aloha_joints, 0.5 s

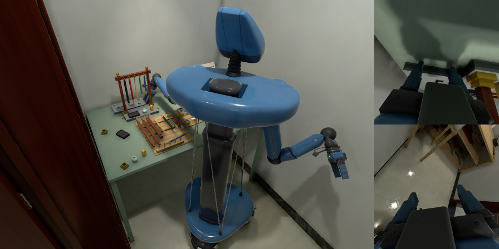R joints 80 10 133 -45 -107 -32, -1 -637 919, -61 -47 -64, -71 -3 70, 94. L joints 55 51 52 -32 -99 -99, 345 797 824, -42 32 -85, -62 -79 0, 60. Torso joints 519. Base. Camera -1022 -231 1851, 72 33 -61, 42 -91 -1
[0.961, 0.884, 0.901, -0.559, -1.725, -1.730, 0.64, 1.405, 0.174, 2.319, -0.788, -1.869, -0.555, 1.00, 0.519, 0.000, 0.000, 0.000]

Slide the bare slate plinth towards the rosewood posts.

[0.988, 0.891, 0.814, -0.727, -1.629, -1.705, 0.64, 1.410, 0.172, 2.326, -0.785, -1.870, -0.559, 1.00, 0.519, 0.000, 0.000, 0.000]
